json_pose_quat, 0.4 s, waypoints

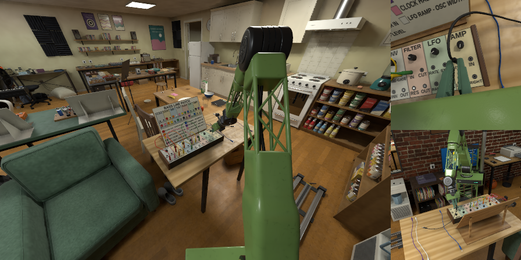R 881 23 887, 48 32 -82, 56 -83 0, 9. Base. Head -2 35. Camera 28 192 1493, 82 -3 -57, -3 -100 0
{"arm": {"position": [0.881, 0.023, 0.887], "rotation": [0.088, -0.911, -0.282, -0.288], "gripper": 0.009}, "base": [0.000, 0.000, 0.000], "head": [-0.033, 0.606]}

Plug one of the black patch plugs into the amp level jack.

{"arm": {"position": [0.881, 0.022, 0.887], "gripper": 0.000}, "head": [-0.035, 0.606]}
